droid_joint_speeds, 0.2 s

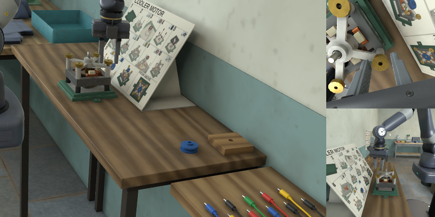R joints -25 39 84 0 56 -50, 489 198 942, 0 0 -100, 97 -26 0, 35. Torso joints 518. Camera -128 -1303 1442, 45 81 -37, 89 -44 10

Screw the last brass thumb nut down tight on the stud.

[-0.01, 0.01, -0.01, -0.01, 0.01, 0.02, 1.00, 0.000]
